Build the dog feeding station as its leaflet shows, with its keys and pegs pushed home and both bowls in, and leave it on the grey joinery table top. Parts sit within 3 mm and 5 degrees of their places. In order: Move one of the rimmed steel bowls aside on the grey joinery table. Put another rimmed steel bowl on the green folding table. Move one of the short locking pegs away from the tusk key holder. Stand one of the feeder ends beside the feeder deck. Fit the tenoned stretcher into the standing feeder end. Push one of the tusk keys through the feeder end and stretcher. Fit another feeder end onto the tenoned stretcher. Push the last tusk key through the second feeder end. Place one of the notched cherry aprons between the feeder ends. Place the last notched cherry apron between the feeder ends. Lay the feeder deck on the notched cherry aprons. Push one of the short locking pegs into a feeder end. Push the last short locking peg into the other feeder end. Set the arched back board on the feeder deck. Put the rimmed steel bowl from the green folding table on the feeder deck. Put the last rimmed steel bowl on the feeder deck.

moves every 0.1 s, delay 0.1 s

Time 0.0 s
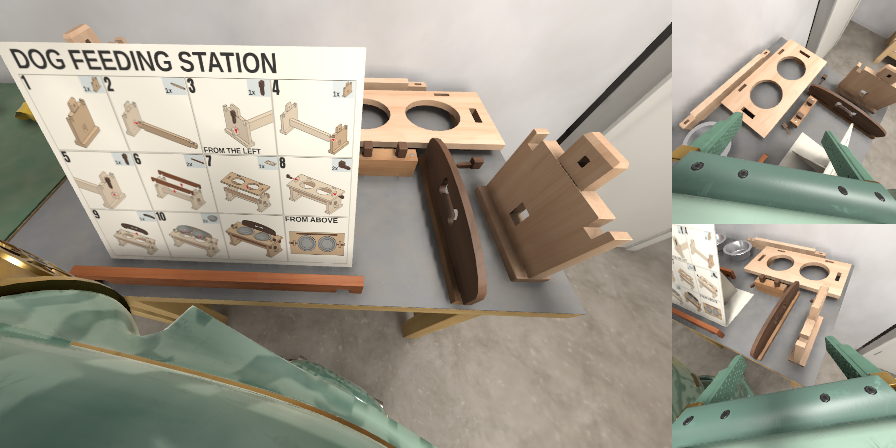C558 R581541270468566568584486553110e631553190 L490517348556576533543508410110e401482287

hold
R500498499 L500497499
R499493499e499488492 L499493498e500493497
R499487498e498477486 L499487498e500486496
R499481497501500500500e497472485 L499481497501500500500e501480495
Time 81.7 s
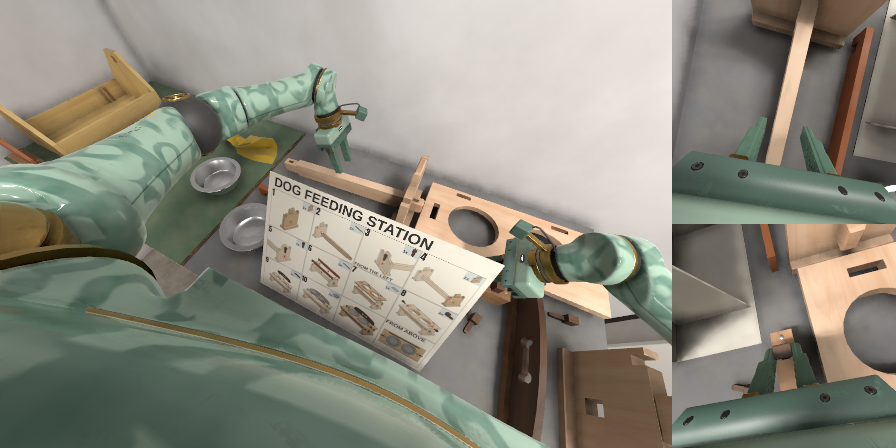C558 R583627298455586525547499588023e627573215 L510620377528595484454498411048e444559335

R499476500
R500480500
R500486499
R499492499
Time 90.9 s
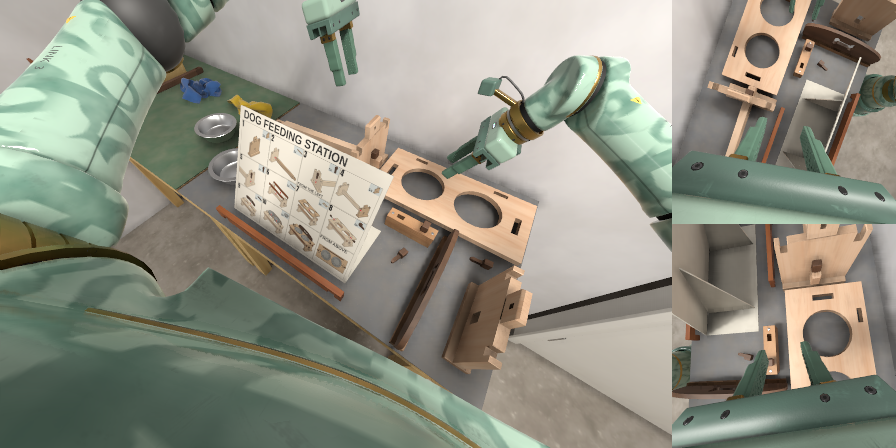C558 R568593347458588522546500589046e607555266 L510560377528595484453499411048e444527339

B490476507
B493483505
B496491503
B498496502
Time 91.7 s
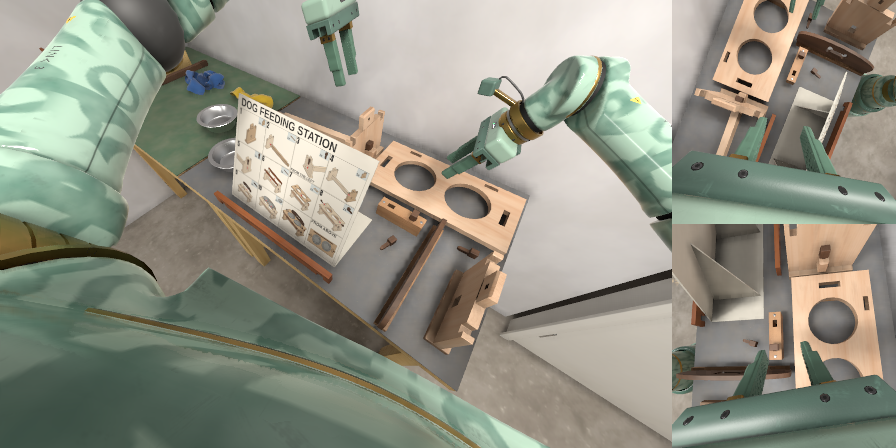C558 R568593346458588522546500589046e608555265 L510560377528594483453498411048e445527337

B482470509
L501500499 B479466511
B477462512
B475458513
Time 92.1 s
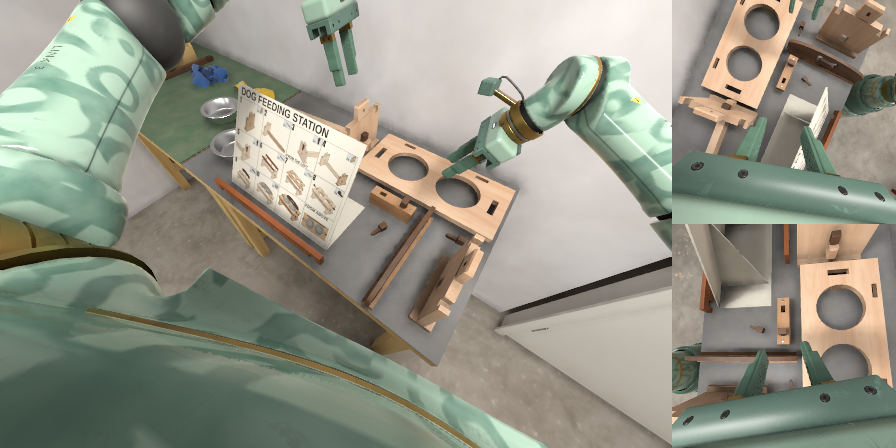C558 R568593347458588522546500589046e607555266 L510560377528594483453498411048e444527339

B474456514
B473455514
B473455514
B473455514
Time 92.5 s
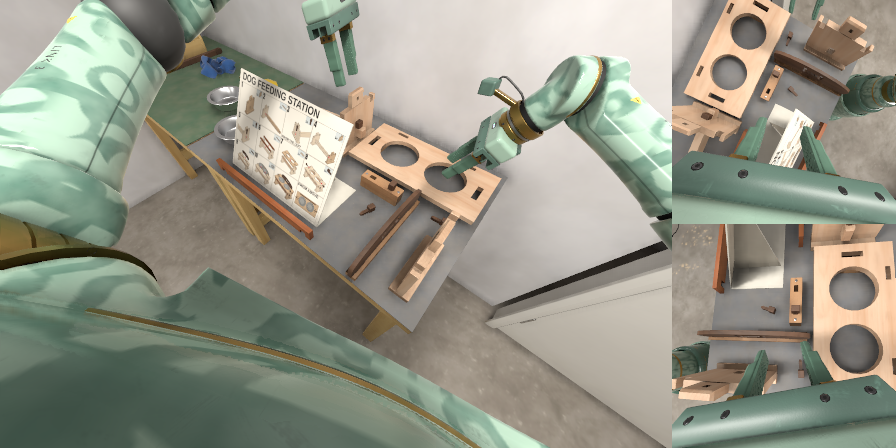C558 R568593347458588522546500589046e606555267 L510560377528594483454498411048e444527340

B474456514
B476460513
B478463512
B480467510
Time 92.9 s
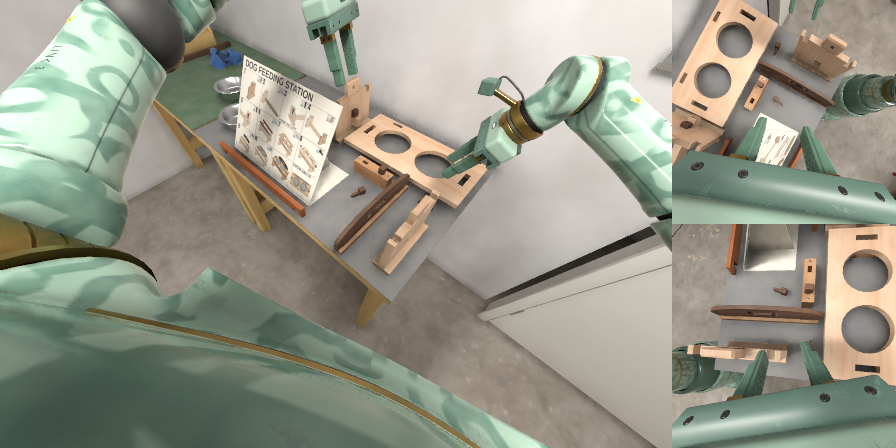C558 R568593347458588522546500589046e607555267 L510560377528594483454498411048e444527339

B483472509
B486477507
B490483505
B494490503
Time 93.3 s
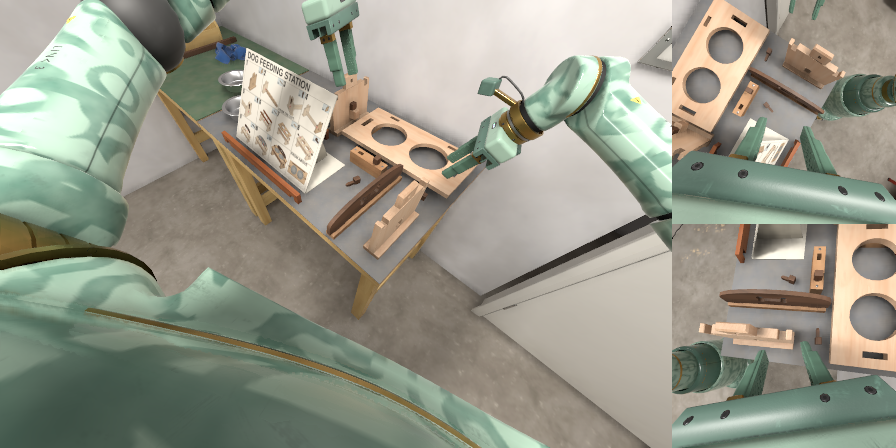C558 R568593347458588522546500589046e607555266 L510560377528595483454498411048e444527338

hold
hold
hold
hold
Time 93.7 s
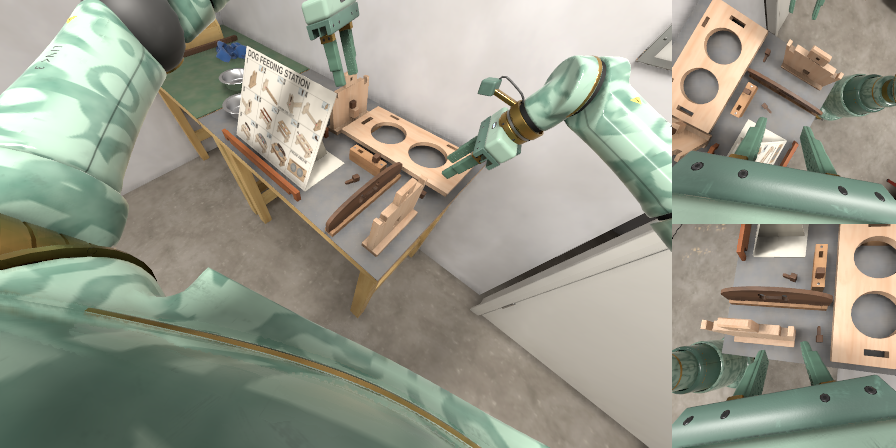C558 R568593347458588522546500589046e608555265 L510560377528594483454498411048e445527337

hold
hold
hold
R500486500 L504504492500495499500
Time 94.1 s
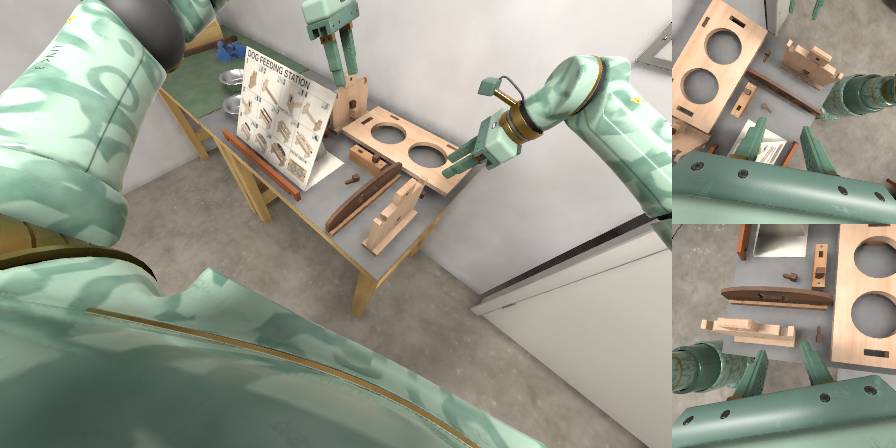C558 R568593347458588522546500589046e608555265 L510560377528594483454498411048e445527337

R500473499 L510508484500489498500
R499474499 L513510479501485498500
R500484499 L514512478501484498500
R500492500 L515513477500483497500
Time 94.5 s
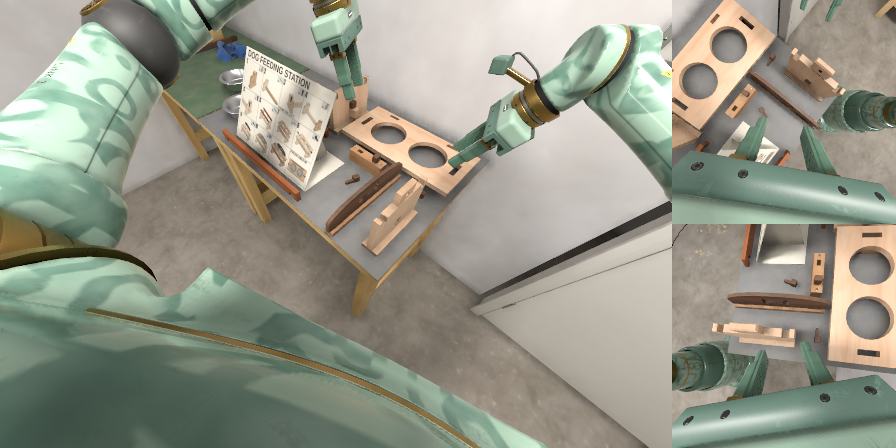C558 R568584347458588522546500589046e609550266 L515564370533594490470500405048e440532337

L515512477500483497503
L514512477501482497500
L514512478500482497500
R500500499 L514513478500482497500
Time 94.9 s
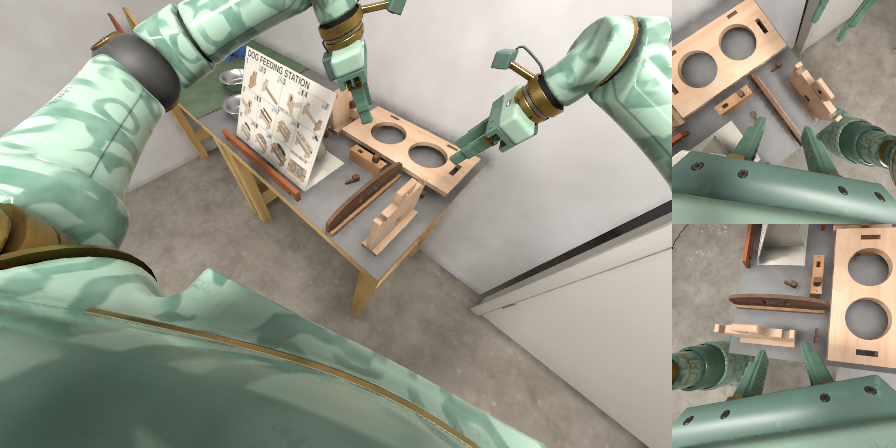C558 R568583347458588522546500589046e608549266 L521570360538592500496502400051e436541336

L514513478500483497500
L513512478500483497500
L513512478500482497500
L513512478500483497500
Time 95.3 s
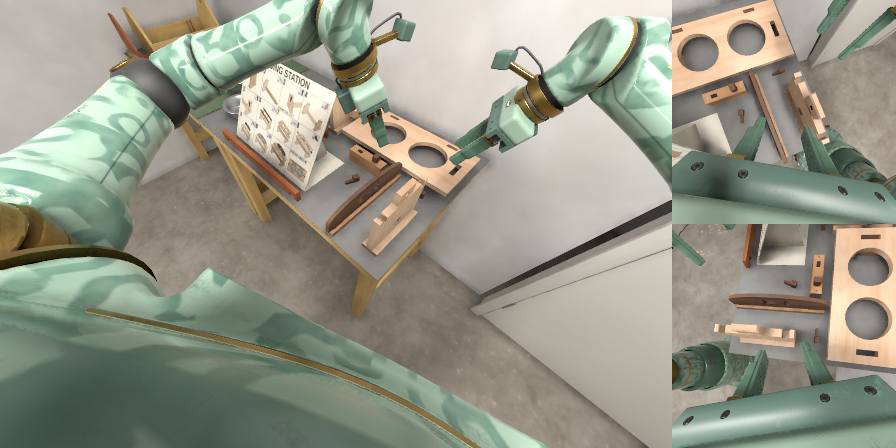C558 R568583347458588522546500589046e608549266 L528575351541590511523502403051e436547336

L514512478501483498500
L514513478501482498500
L513512477500482497500
L513513476500483497500
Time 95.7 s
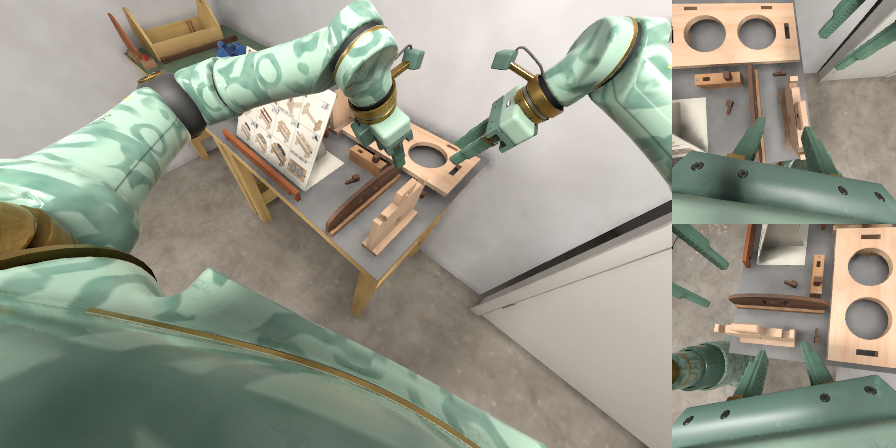C558 R568583347458588522546500589046e608549266 L534581341540589523548501412051e441551336

L513513478501483497500e521497501
L514516481500485498500e521490502
L513517487500488498500e518490502
L509516495500493499500e512494501
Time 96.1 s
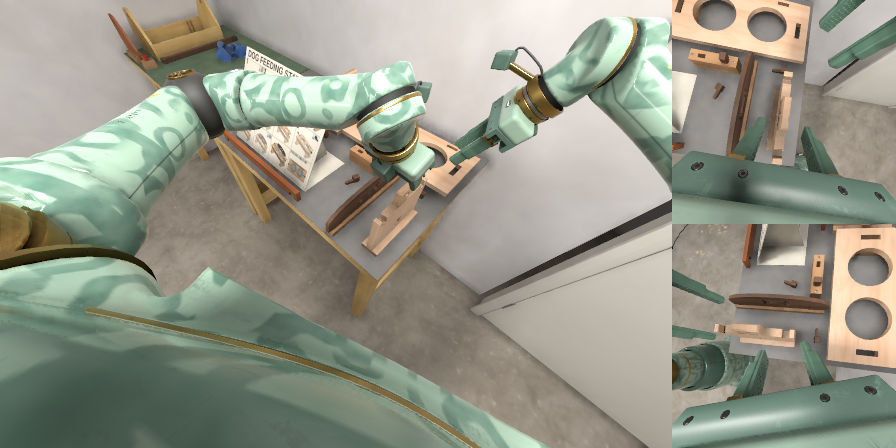C558 R568583347458588522546500589046e608549266 L540588332537587533567500426051e450551337

L505512501e505499500
L502507502e502499500
L501503501500500500500e499497501
L501501500
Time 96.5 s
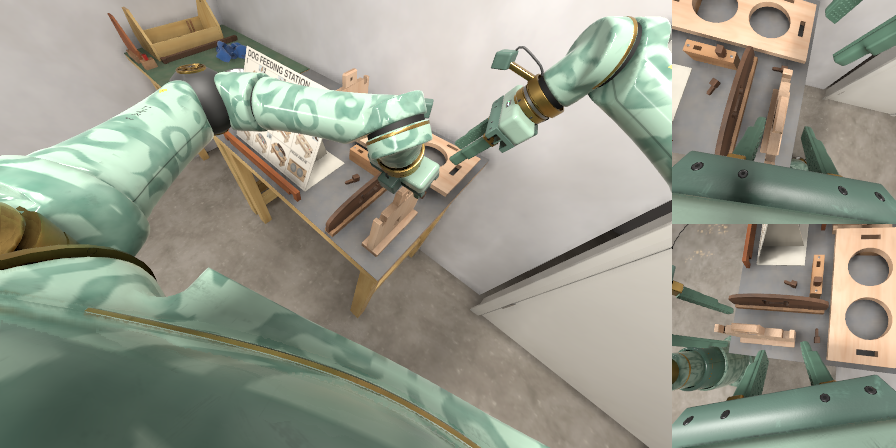C558 R568583347458588522546500589046e608549266 L542593332536587534570499429051e454550337

hold
hold
hold
L501507504e499499500
L503515508501500500500e500499500
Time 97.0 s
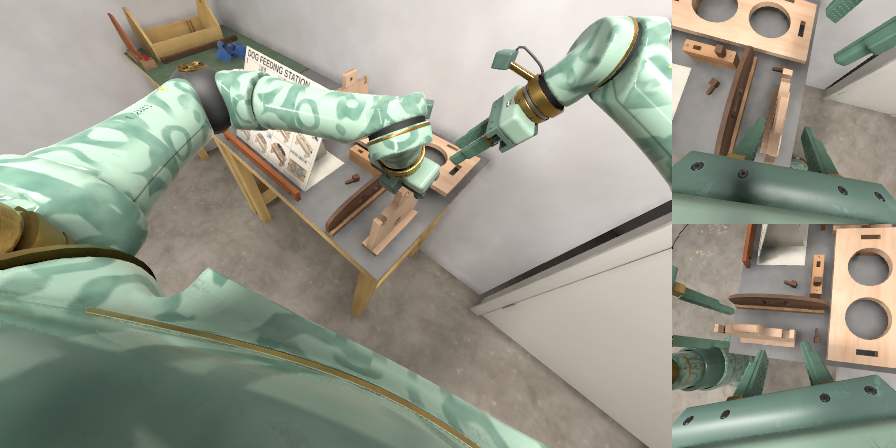C558 R568583347458588522546500589046e608549266 L542593333536587534570499429051e454549337

L504520510e502499500
L506520510501499499500e504500500
L506517508
L505514506
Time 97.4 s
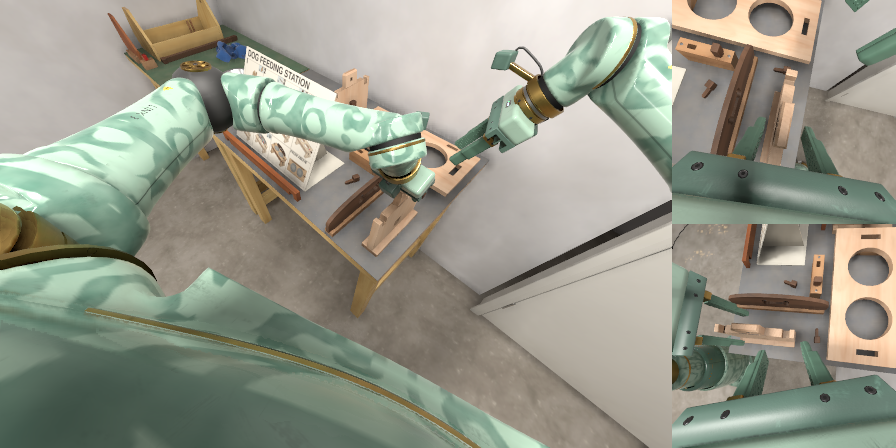C558 R568583347458588522546500589046e608549266 L544601337536586536571500430051e455549337

L503510504
L502506502
L501502500
hold
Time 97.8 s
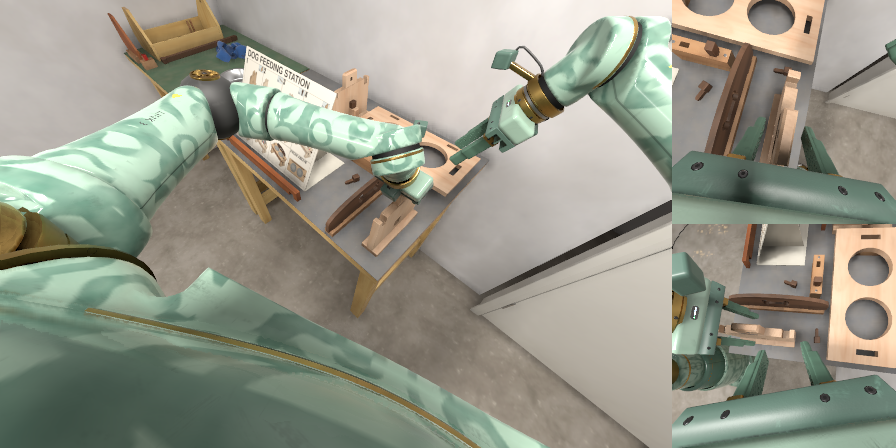C558 R568583347458588522546500589046e608549266 L546606339536586536571500430051e456552336

hold
L500500500500500500460
L500500500500500500460
L500499499500500500461
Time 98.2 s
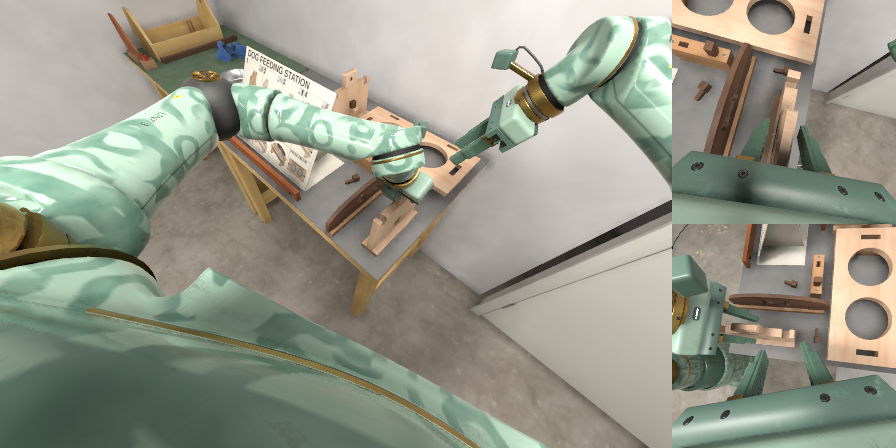C558 R568583347458588522546500589046e608549266 L546606339536586536571500430016e456552336

hold
L500498499
L499491499
L500484499
L500480500
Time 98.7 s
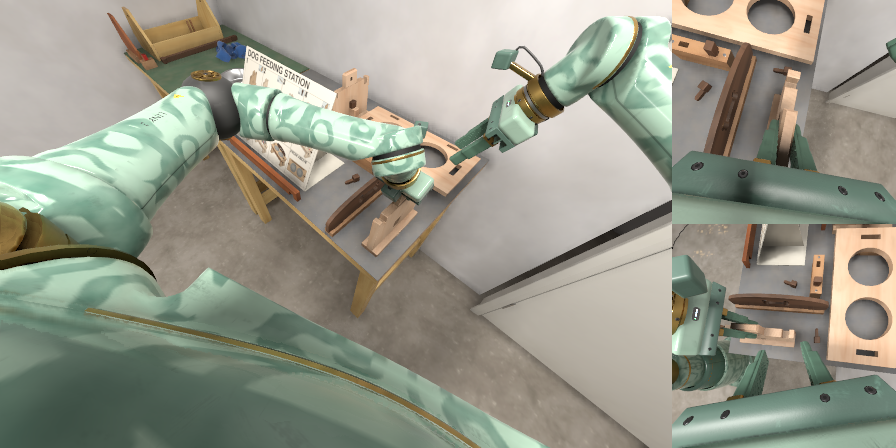C558 R568583347458588522546500589046e608549266 L546604339535586536571500430016e456550336

L500481499
L500487500
L499495499
L499498499
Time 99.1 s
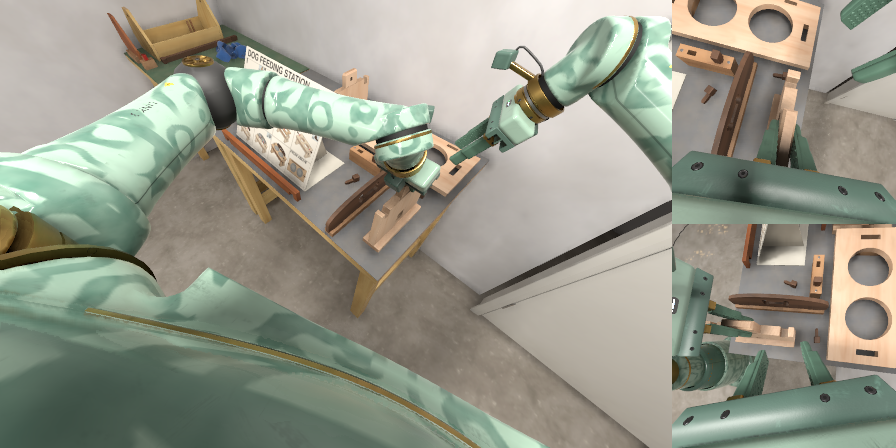C558 R568583347458588522546500589046e608549266 L546599339536586536571500430016e456547337

hold
L499495499
L497483501
L493469502
L491457503
